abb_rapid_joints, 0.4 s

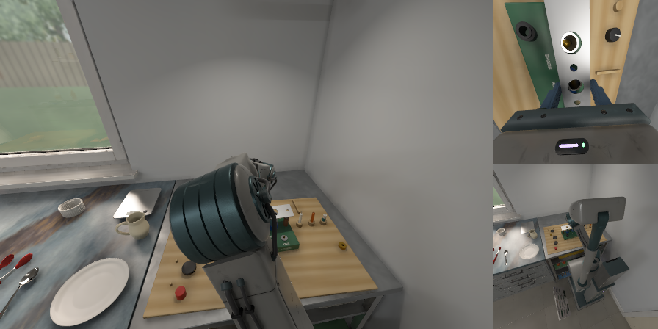R joints -60 27 -71 113 38 49 59, 539 25 1026, 24 1 -97, 97 4 24, 56. Torso joints 500. Base. Camera 14 137 1539, 87 -13 -48, -14 -99 0
MoveAbsJ [-59.8,27.1,-71.3,112.9,37.6,49.0,58.5], vmax, fine, tool0;
g_MoveTo 55.6;
Set_torso [499.9];
Set_base [0.0,0.0,0.0];

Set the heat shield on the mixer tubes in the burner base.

MoveAbsJ [-59.5,27.2,-70.7,113.6,38.3,47.6,57.9], vmax, fine, tool0;
g_MoveTo 45.5;
